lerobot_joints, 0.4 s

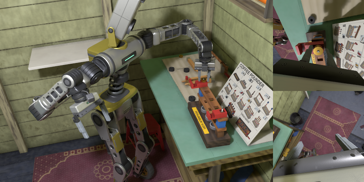R joints 153 99 -110 112 -89 109 -165, 336 -471 422, 42 0 -91, 0 -100 0, 110. L joints 88 72 -88 114 -91 90 159, 387 321 228, 0 0 -100, 89 45 0, 39. Torso joints 468. Base. Camera 1027 -1013 1162, -54 62 -57, 78 62 -7
{"right_j1.pos": 152.9, "right_j2.pos": 99.0, "right_j3.pos": -109.8, "right_j4.pos": 112.3, "right_j5.pos": -88.6, "right_j6.pos": 108.7, "right_j7.pos": -165.5, "right_grip.pos": 100, "left_j1.pos": 87.7, "left_j2.pos": 72.2, "left_j3.pos": -88.4, "left_j4.pos": 114.3, "left_j5.pos": -90.9, "left_j6.pos": 89.6, "left_j7.pos": 158.9, "left_grip.pos": 35, "t1.pos": 468.4, "forward.pos": 0.0, "left.pos": 0.0, "turn_left.pos": 0.0}

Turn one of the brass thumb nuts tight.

{"right_j1.pos": 152.9, "right_j2.pos": 99.0, "right_j3.pos": -109.8, "right_j4.pos": 112.3, "right_j5.pos": -88.6, "right_j6.pos": 108.7, "right_j7.pos": -165.5, "right_grip.pos": 100, "left_j1.pos": 87.7, "left_j2.pos": 72.2, "left_j3.pos": -88.4, "left_j4.pos": 114.3, "left_j5.pos": -90.9, "left_j6.pos": 89.6, "left_j7.pos": 158.9, "left_grip.pos": 27, "t1.pos": 468.4, "forward.pos": 0.0, "left.pos": 0.0, "turn_left.pos": 0.0}
